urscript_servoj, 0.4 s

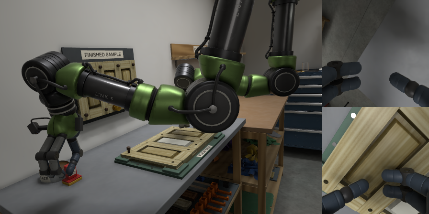R joints -28 -5 109 -40 -89 -112, 448 -114 48, 3 -2 -100, -71 71 -4, 16, tips 0 -17 129, 12 17 131, -12 16 130. L joints 28 9 103 19 -111 98, 452 438 92, -18 33 -93, 44 -81 -38, 36, tips 0 27 129, 12 -26 130, -12 -26 131. Torso joints 716. Base. Camera 3 678 320, 56 -81 -19, -83 -55 -9
servoj([-0.4806, -0.0813, 1.9018, -0.6945, -1.5537, -1.9576]) # right
rq_move(222) # right
set_thumb([0.000, -0.017, 0.129]) # right
set_index([0.012, 0.017, 0.131]) # right
set_middle([-0.012, 0.016, 0.130]) # right
servoj([0.4864, 0.1581, 1.7953, 0.3342, -1.9296, 1.7020]) # left
rq_move(182) # left
set_thumb([0.000, 0.027, 0.129]) # left
set_index([0.012, -0.026, 0.130]) # left
set_middle([-0.012, -0.026, 0.131]) # left
set_torso([0.716])
set_base([0.000, 0.000, 0.0000])

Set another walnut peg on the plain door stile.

servoj([-0.1330, -0.3010, 2.0674, -0.6055, -1.2989, -2.1989]) # right
set_index([0.012, 0.016, 0.131]) # right
set_middle([-0.012, 0.017, 0.130]) # right
servoj([0.4856, 0.1587, 1.7939, 0.3333, -1.9289, 1.7021]) # left
